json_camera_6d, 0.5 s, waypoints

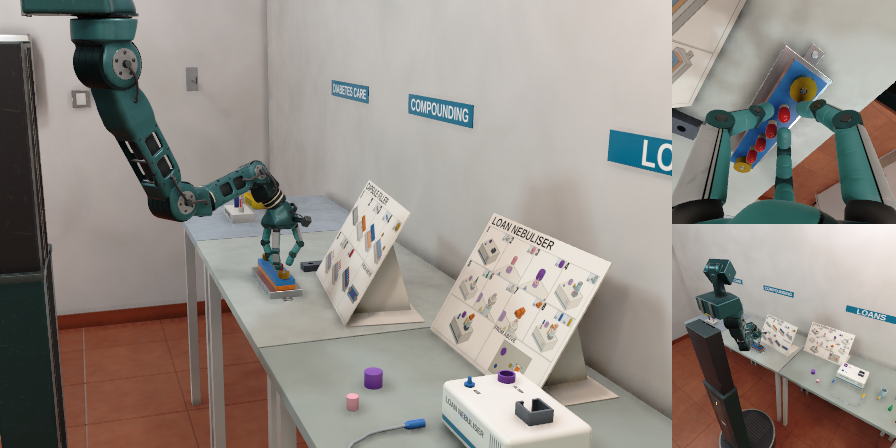R -145 97 2056, 0 97 23, -93 8 -36, 30, tips 0 -22 153, 22 13 153, -19 11 152. Base. Camera 655, 0 -97 -23
{"arm": {"position": [-0.145, 0.097, 2.056], "rotation": [0.369, 0.215, -0.904, -0.929, 0.084, -0.359], "gripper": 0.030, "thumb": [0.000, -0.022, 0.153], "index": [0.022, 0.013, 0.153], "middle": [-0.019, 0.011, 0.152]}, "base": [0.000, 0.000, 0.000]}

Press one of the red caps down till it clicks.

{"arm": {"position": [-0.145, 0.075, 2.051], "rotation": [0.370, 0.216, -0.904, -0.929, 0.083, -0.360], "gripper": 0.029, "thumb": [0.000, -0.022, 0.153], "index": [0.020, 0.012, 0.153], "middle": [-0.019, 0.011, 0.152]}, "base": [0.000, 0.000, 0.000]}
